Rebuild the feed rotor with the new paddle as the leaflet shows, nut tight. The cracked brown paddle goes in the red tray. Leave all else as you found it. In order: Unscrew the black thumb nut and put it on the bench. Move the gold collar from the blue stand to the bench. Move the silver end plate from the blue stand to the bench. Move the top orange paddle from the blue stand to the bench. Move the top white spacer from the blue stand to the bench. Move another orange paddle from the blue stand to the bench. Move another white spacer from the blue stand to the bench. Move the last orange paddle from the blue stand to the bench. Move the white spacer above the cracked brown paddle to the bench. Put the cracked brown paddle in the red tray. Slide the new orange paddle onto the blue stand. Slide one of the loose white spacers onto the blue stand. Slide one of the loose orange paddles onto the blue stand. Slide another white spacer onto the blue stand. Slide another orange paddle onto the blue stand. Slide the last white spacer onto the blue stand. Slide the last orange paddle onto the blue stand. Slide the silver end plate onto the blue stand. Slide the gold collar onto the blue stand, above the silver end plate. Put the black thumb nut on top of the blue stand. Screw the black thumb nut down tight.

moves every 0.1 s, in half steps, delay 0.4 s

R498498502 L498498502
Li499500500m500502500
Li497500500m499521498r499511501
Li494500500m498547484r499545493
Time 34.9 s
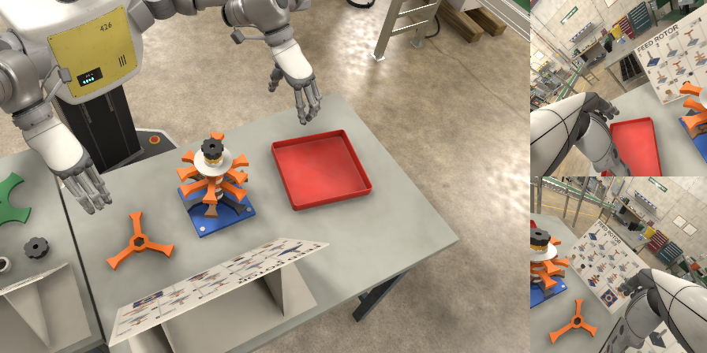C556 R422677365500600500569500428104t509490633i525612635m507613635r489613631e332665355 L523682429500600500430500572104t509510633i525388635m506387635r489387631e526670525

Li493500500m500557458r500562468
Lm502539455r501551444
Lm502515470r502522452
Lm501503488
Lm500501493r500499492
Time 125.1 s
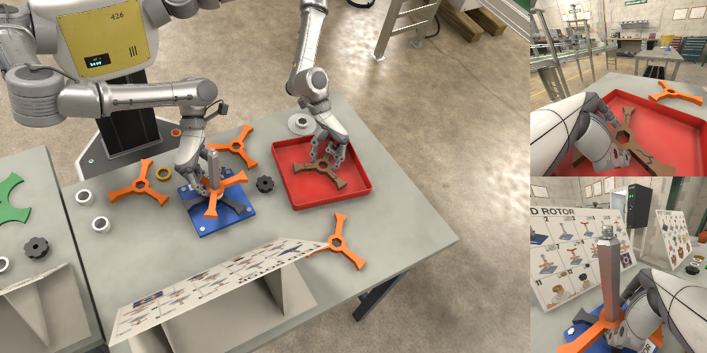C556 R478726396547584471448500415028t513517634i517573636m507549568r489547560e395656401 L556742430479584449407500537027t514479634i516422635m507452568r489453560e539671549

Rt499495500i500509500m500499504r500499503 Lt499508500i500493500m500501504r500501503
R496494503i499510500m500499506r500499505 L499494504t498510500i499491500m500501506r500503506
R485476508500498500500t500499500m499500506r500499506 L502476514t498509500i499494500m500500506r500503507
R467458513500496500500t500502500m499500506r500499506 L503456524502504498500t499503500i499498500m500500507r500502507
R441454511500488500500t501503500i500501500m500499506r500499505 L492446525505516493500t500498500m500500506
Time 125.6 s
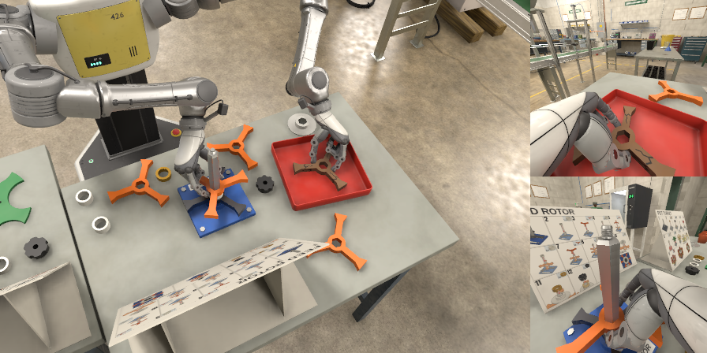C556 R478726396547584471448500415036t512512634i517580636m507548570r489546562e395656401 L556742430480584449407500537034t513484634i517416636m507452570r489454562e539671549

R420464503500476500500t501503500i500501500r500498504 L477450520508526489500t500496500r500500503
R412482494502468500500 L469462509512530484500m500500502
R413498488502466502500t500502500m500500501 L468476503512532484500
R413508486500464502500 L467482499512532486500
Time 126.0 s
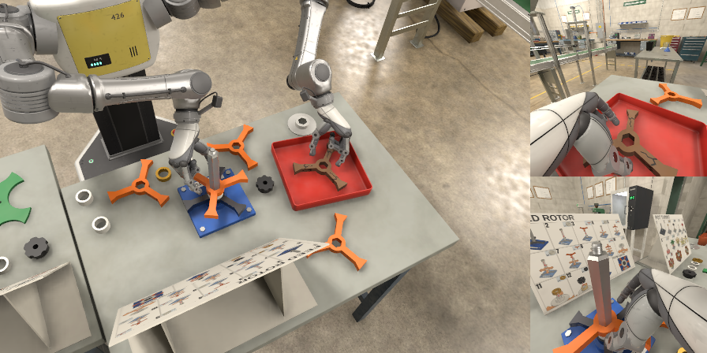C556 R472719398548584473452500412037t512513634i516585636m507547578r489545569e388650399 L556735434479585452409501542041t512489634i516412635m507453578r489457570e538666554

R413512488500462500500 L465482499510532486500e499484490
R414514490502462500500 L466482501510530486500e499482490
R413514488502464500500 L464482501512532486500
R415516488500464502500 L464484499512532486500
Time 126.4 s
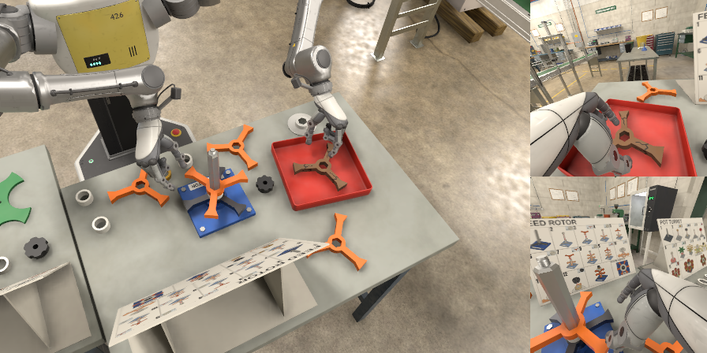C556 R454717397553584486476500403035t513516634i516585636m507547580r489543571e363646391 L550730435479591464422506562038t513486634i516412636m507453580r489457571e536662556

R415518488500462502500 L465486499510532488500
R415520488500462500500 L464488499509534491500
R417520488502464500500 L462488499509534493500
R417520488502464500500 L462490499509534495500
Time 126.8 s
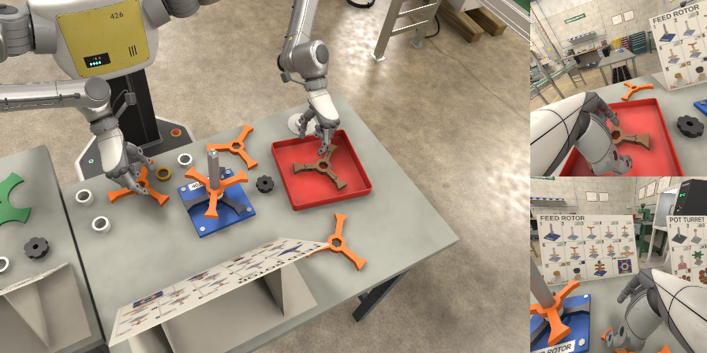C556 R436721395554584502504500400034t513516634i516586636m507547580r489543571e334648388 L543727436482596477440508579038t513486634i516412636m507453580r489457571e536658555

R417520486502462500500 L461492498508536497500
R415520488502462500500e401498557 L463496497506536501500
R420518489502464500500e421492554 L466498501507534503500
R432514490502470498500 L470498500507530503500
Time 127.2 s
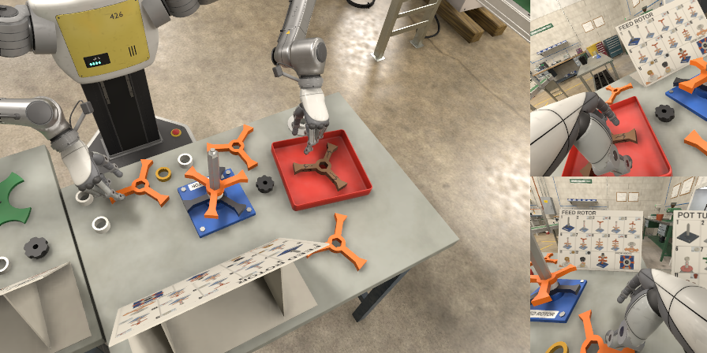C556 R416726393551584518534500406034t513516634i516586636m507547580r489543571e305651395 L534725436483598489465504594038t513486634i516412636m507453580r489457571e536656553

R446512488502474498500 L474500500505524503500
R452512487500478498500 L478500501505522503500
R456512488500480498500 L474502502505526505500e502494473
R458510492502482498500e456554520 L467502499505530507500e501494465
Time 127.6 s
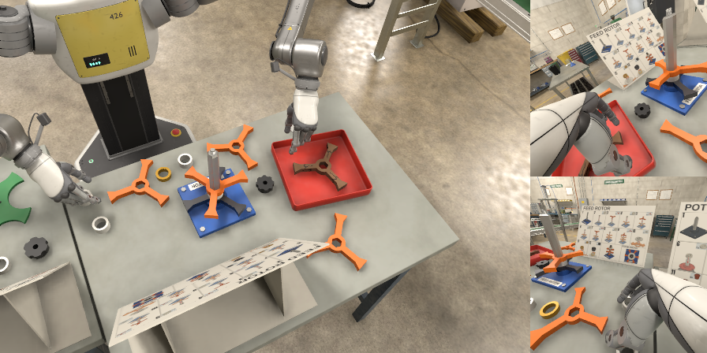C556 R401730392545584530555500416034t513516634i516586636m507547580r489543571e286651406 L527724436480598497486500599038t513486634i516412636m507453580r489457571e536655549

R473506494502488498500e470540514 L465504499505534509500
L465506499505534509500
L468508501506534511500
L468508501506534511500
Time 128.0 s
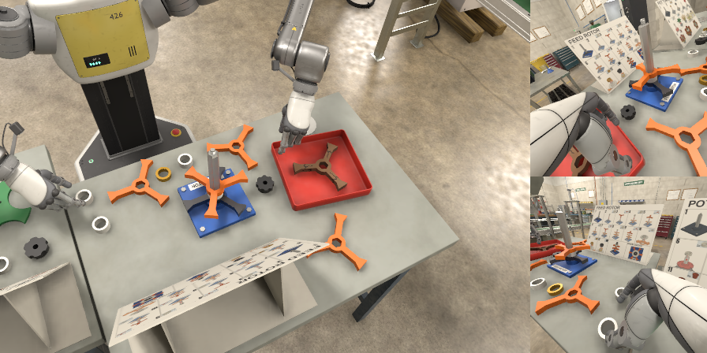C556 R391732389540584536567500426034t513516634i516586636m507547580r489543571e276659412 L521725436476597504506497600038t513486634i516412636m507453580r489457571e536654544

L468508501506532513500
L466508501506532513500
L466510501506534513500
L468512501506534513500
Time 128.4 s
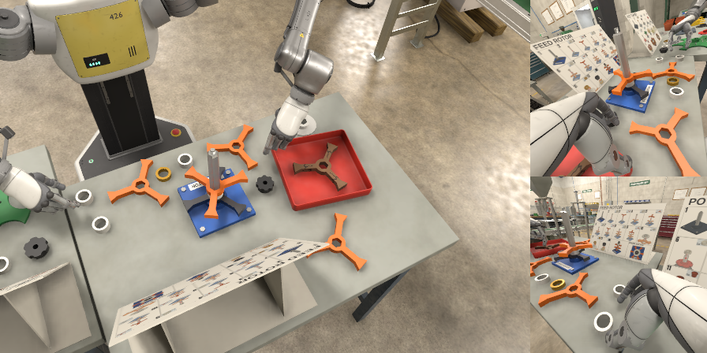C556 R390733389540584537569500427034t513516634i516586636m507547580r489543571e274662413 L513727436471594516535495594038t513486634i516412636m507453580r489457571e538656536

L469512498506532513500
L467512499506530513500e498518444
L468512501506532513500
L470510500506532513500
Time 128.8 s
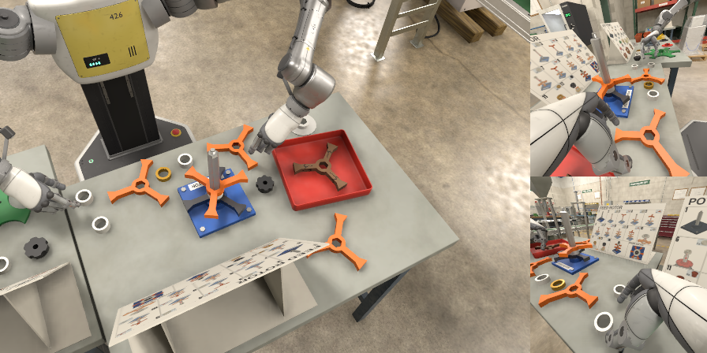C556 R390733389540584537569500427034t513516634i516586636m507547580r489543571e274662413 L506729436467590528557496582038t513486634i516412636m507453580r489457571e539661527

L474510500506526511500
L480506501505518509500
L488504502503510506500
hold
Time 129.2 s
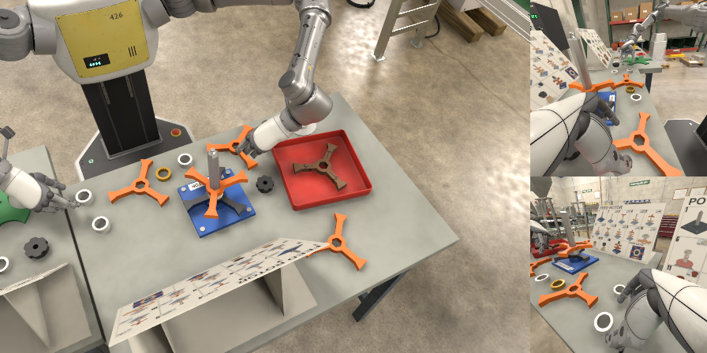C556 R390733389540584537569500427034t513516634i516586636m507547580r489543571e274662413 L499732436466586539575499566038t513486634i516412636m507453580r489457571e538665516

hold
hold
L500498502
hold
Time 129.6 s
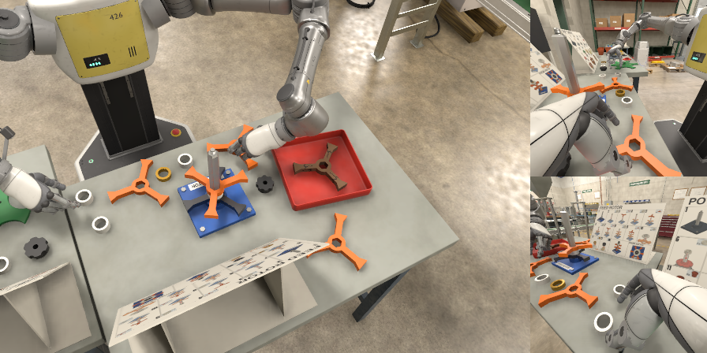C556 R390733389540584537569500427034t513516634i516586636m507547580r489543571e274662413 L497733436466584543579501561038t513486634i516412636m507453580r489457571e538668511

R501498504 L503500504
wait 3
R505514509
R512528516e515518480
R517534518
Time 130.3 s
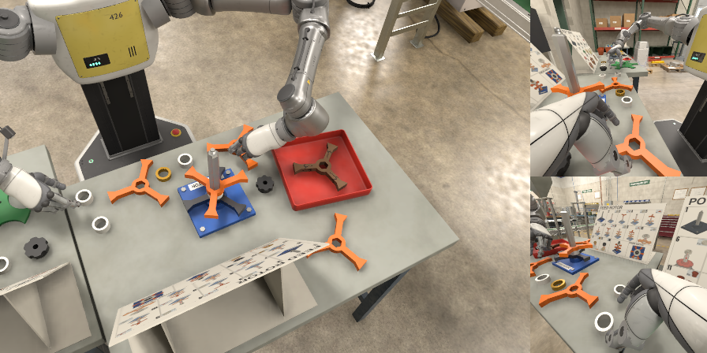C556 R390733389540584537569500427034t513516634i516586636m507547580r489543571e274662413 L497733436466584543579501561038t513486634i516412636m507453580r489457571e538668511

R517532518
R514528516
R512522514
R505512509
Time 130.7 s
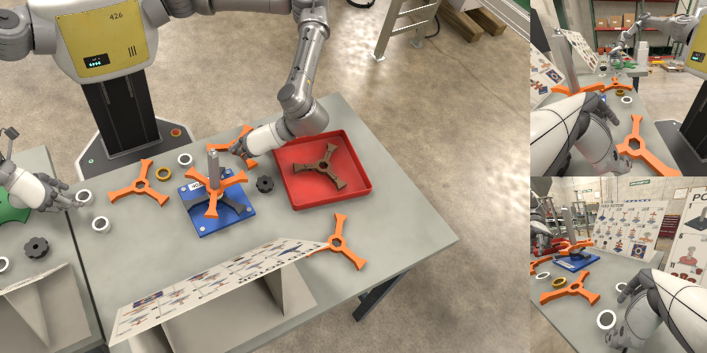C556 R392737391540584537569500427034t513516634i516586636m507547580r489543571e277664410 L498733436466584543579501561038t513486634i516412636m507453580r489457571e538668511

hold
hold
hold
R500500500t500502500i500496500
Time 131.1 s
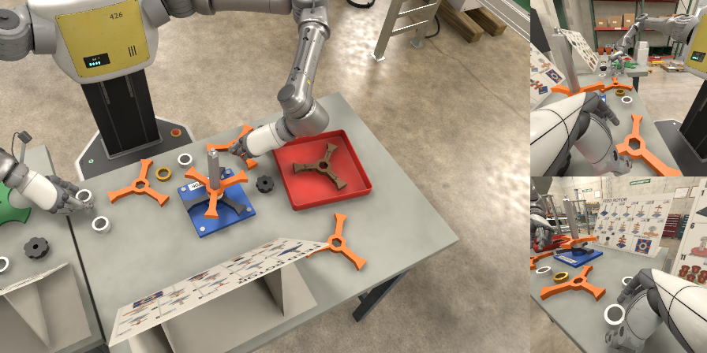C556 R395743394540584537569500427034t513516634i516586636m507547580r489543571e280665407 L498733436466584543579501561038t513486634i516412636m507453580r489457571e538668511

Rt501503500i500495500
R500500502t501503500i500495500
Rt501503500i500494500
Rt501503500i500494500
Rt501503500i500494500
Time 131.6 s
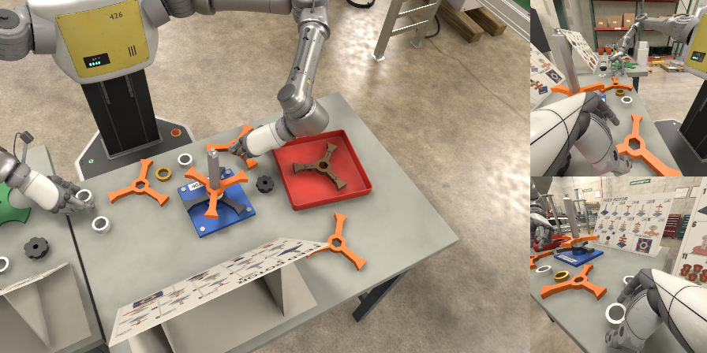C556 R394743394540584537569500427031t513518634i516582636m507547580r489543571e280665407 L498733436466584543579501561038t513486634i516412636m507453580r489457571e538668511

Rt501504500i500494500
Rt501504500i500497500
Ri500494498
Rt501512498i502486496m500500497r500501497
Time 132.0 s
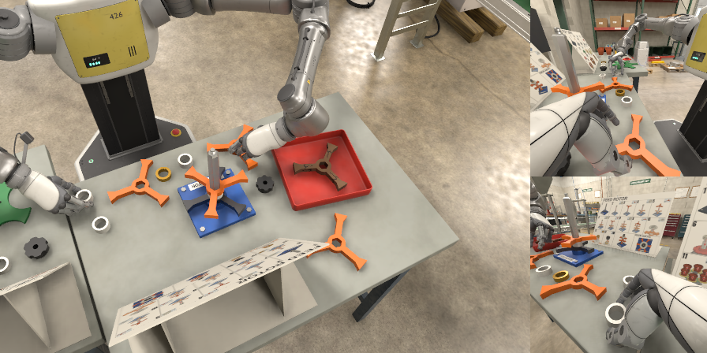C556 R394743394540584537569500427024t514521634i516576636m507547580r489543571e280665407 L498733436466584543579501561038t513486634i516412636m507453580r489457571e538668511

Rt502520495i503479493r500500497
Rt502522495i503480494m500500496r500500497
Rt502523495i503479494m500500497r500500497
R500494502t502522495m500500497r500500497
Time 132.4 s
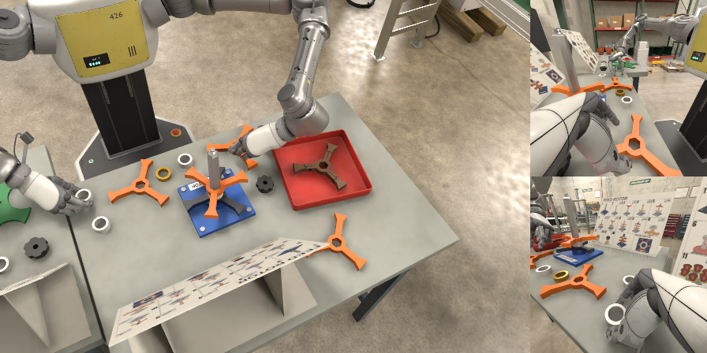C556 R394743394540584537569500427023t514521634i516573635m507547580r489543571e280665407 L498733436466584543579501561038t513486634i516412636m507453580r489457571e538668511

R503472504t502522495m500500497r500500497
R508448503t502522495m500500497r500501497
R527432502t502522495m500500497r500501497
R549426503t502522495m500500497r500501497
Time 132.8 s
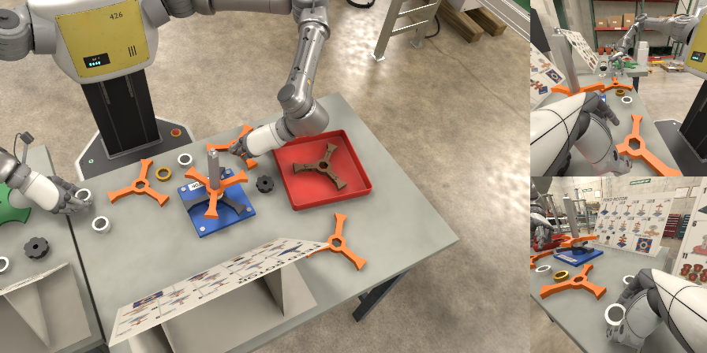C556 R394743394540584537569500427021t514523634i517572635m507547575r489544566e280665407 L497733436466584543579501561038t513486634i516412636m507453580r489457571e538668511

R569428504t502522495m500500497
R581434504t502522495m500501498r500501498e569464460
R583436504t502522495m500501498r499502499e575462461
R583436504t502522495m500501499e576464465
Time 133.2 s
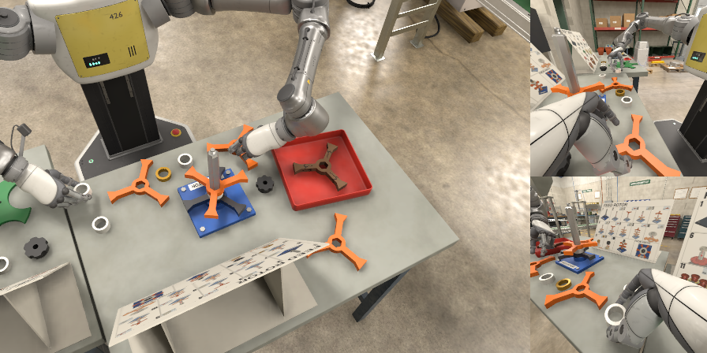C556 R400730394540584537568500427021t514522634i517572635m507547571r489545562e282660407 L497733436466584543579501561038t513486634i516412636m507453580r489457571e538668511

R581438504t502522495m500501499
R581438504t502522495
R581436502t502522495
R581436502t502522495
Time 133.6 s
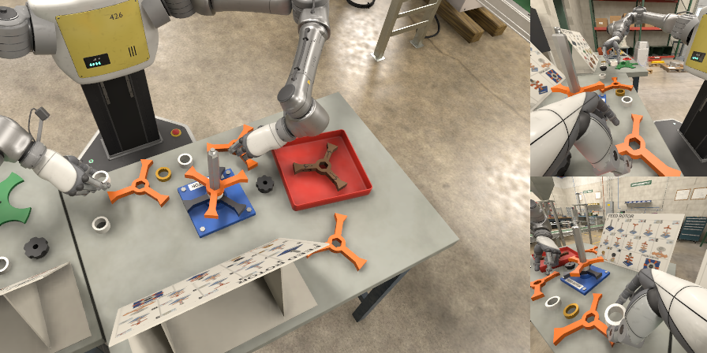C556 R416718394540584538569500427022t514522634i517572635m507548568r489546560e297652399 L498733436466584543579501561038t513486634i516412636m507453580r489457571e538668511

R583438504t502522495e583468484
R583440504t502522495e583470488
R583442504t502522495e582474492
R583442504t502522495e582480494
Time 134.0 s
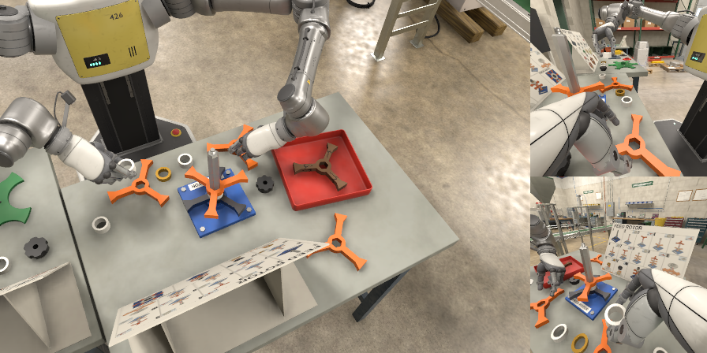C556 R436703395539584538569500427022t514522634i517572635m507549568r488547560e313645394 L498733436466584543579501561038t513486634i516412636m507453580r489457571e538668511

R585444504t502522495e587482498
R585450504498500498500t502522495e587484500
R587458504t502522495e591492501
R585466502t502522495e587496504
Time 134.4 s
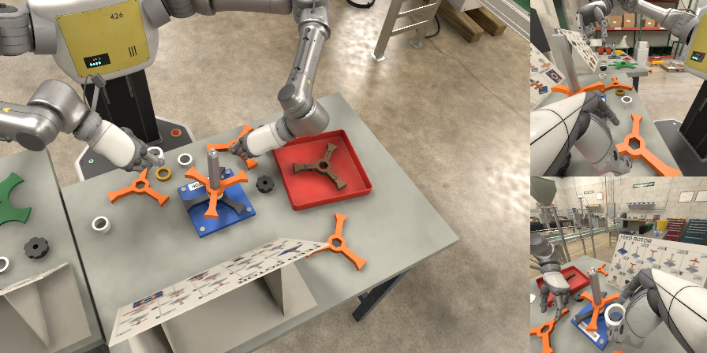C556 R455690395539584538569501427022t514522634i517572635m507549568r488547560e331639392 L498733436466584543579501561038t513486634i516412636m507453580r489457571e538668511

R569488502t502522495
R547504501t502523495
R520508499t502523495
Rt502522495
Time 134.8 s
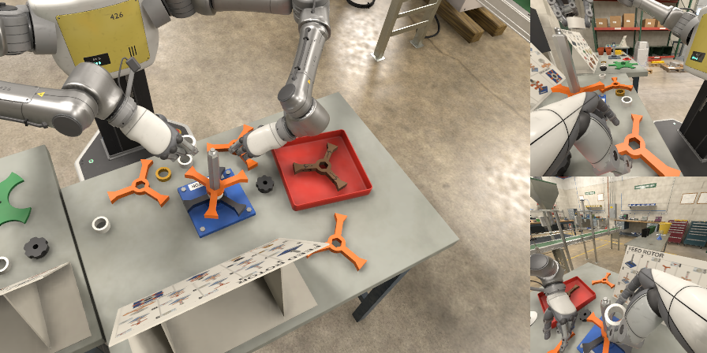C556 R475681396539584538569501428022t514522634i517572635m507549568r488547560e350636393 L498733437466584543579501561038t513486634i516412636m507453580r489457571e538668511

Rt502522494
Rt502522494
Rt502522495
Rt502522495
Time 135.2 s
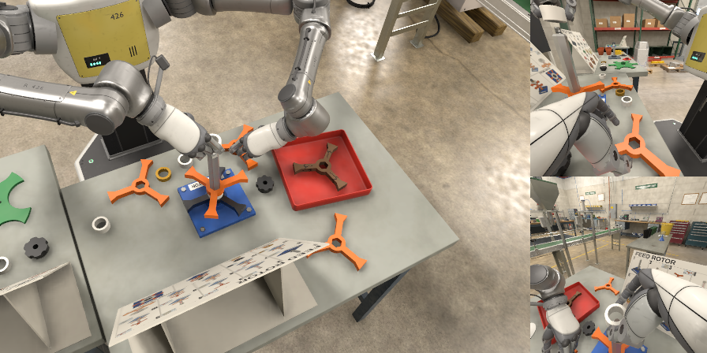C556 R481682396539584537569500428022t514523634i517573635m507549568r488547560e356637393 L498733436466584543579501561038t513486634i516412636m507453580r489457571e538668511

Rt502522495
R494498501t502522495
Rt502522495
Rt502522495
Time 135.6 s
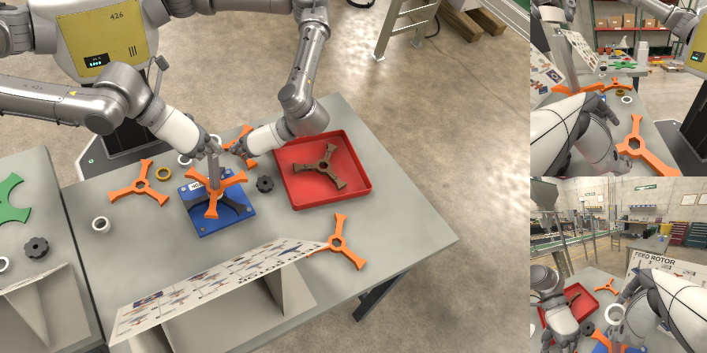C556 R481682396540584537569500427022t514523634i517573635m507549568r488547560e356637393 L498733437466584543579501561038t513486634i516412636m507453580r489457571e538668511

Rt502522495
Rt502522495
R498506500t502522495 L495506505
R498518502t502522495 L488518512
R498528502t502522495 L482528517500502498500
R498530502t502522495 L482532519
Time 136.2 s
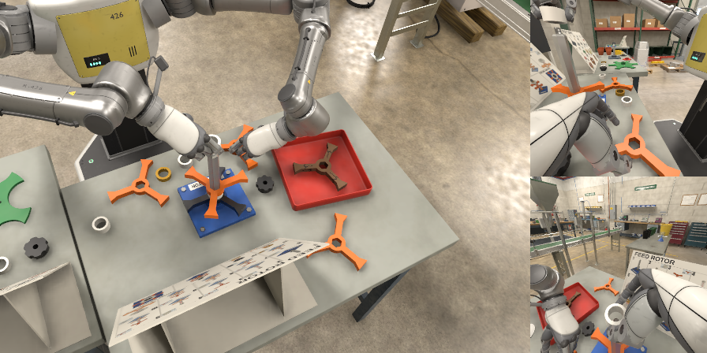C556 R481682396540584537569500427022t514523634i517573635m507549568r488547560e356637393 L498733437466584543579501561038t513486634i516412636m507453580r489457571e538668511

R498536500t503522495 L484530516
R496546501t503522495 L486526516
R496560501t503522495 L490518512
R496572501t503522495e513526492
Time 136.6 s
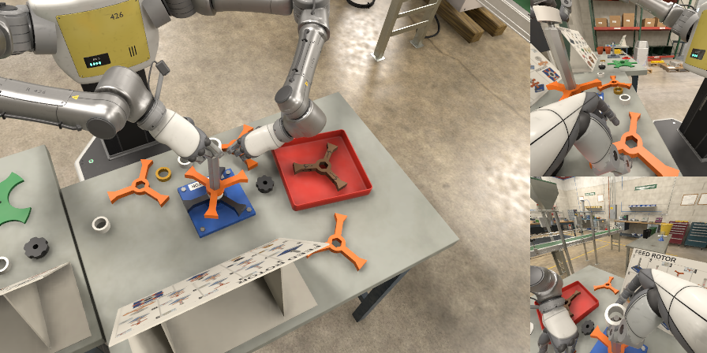C556 R481688396540584537569500427022t514523634i517573635m507549568r488547560e356639392 L495739439467584543580500561038t513486634i516412636m507453580r489457571e539670513

R498578500t503522495e517528491 Le499498492
R498582500t503522495e519532491 L498498500
R496576501t503522495e519532491
R496562503t503522495e515530492
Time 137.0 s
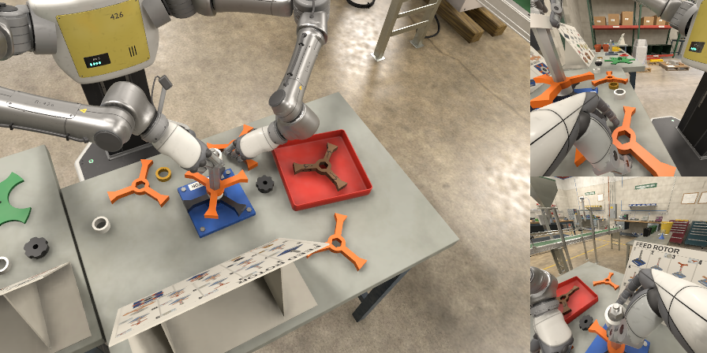C556 R481701396540584537569500428022t514523634i517573635m507549568r488547560e358643391 L493743442467584543580500561038t513486634i516412636m507453580r489457571e539671514

R496546503t503522495e513522494
R496534503t503522495e512516496
R496518501e506512497
Re506508499
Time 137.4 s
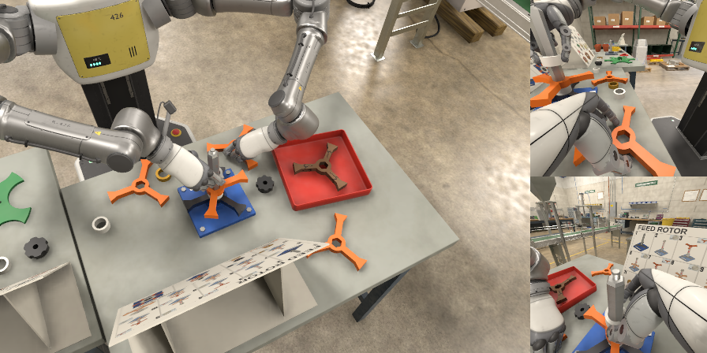C556 R481715395540584537569500428022t514523634i517573635m507549568r488547560e361648389 L493743442467584543580500561038t513486634i516412636m507453580r489457571e539671514

hold
hold
hold
hold
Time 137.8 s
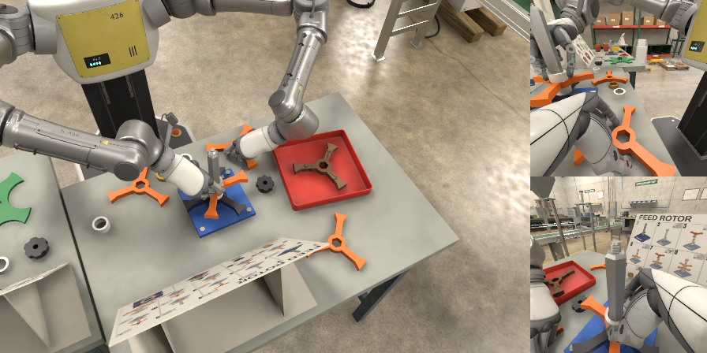C556 R481722396540584537569500428022t514523634i517573635m507549568r488547560e362650389 L493743442467584543580500561038t513486634i516412636m507453580r489457571e539671514

L496498501
L494498501
hold
hold
L498498500
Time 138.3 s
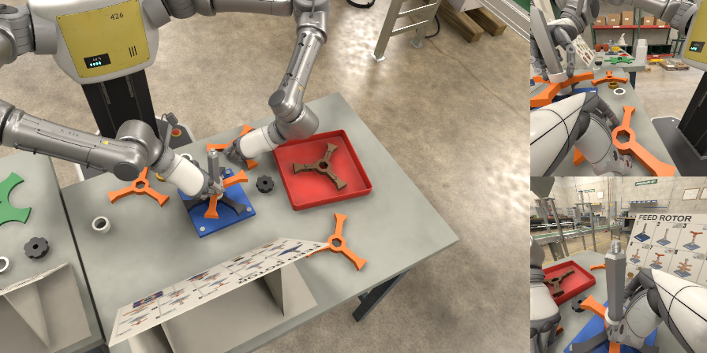C556 R481722396540584537569500427022t514523634i517573635m507549568r488547560e362649389 L493743442467584543580500561038t513486634i516412636m507453580r489457571e539671513

hold
Rt502511498i501489498 Lt500499500i500504500
Rt500501500i500499500 L498500500t500498500i500505500
Rt500499500i500500499 Li500505500
Rt500499500i500500499 Lt500498500i500505500
Rt500499500 Lt500497500i500505500
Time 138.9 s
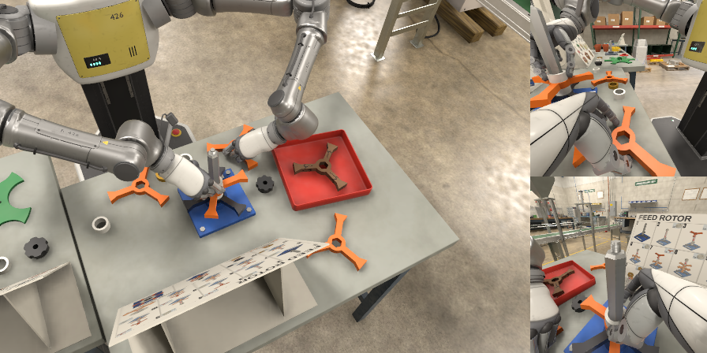C556 R481722396540584537569500427022t514523634i517574636m507549568r488547560e362649389 L493743442467584543580500561036t513486634i516414636m507453580r489457571e539671513

Rt500499500i500501500 Li500506500
Rt499495500i500505500m500500501 Lt500496500i500506500
Rt498491500i500511500m500499506r500498505 Lt500496500i500506500
R492488497t498489500r500499505 Lt501496500i500506500
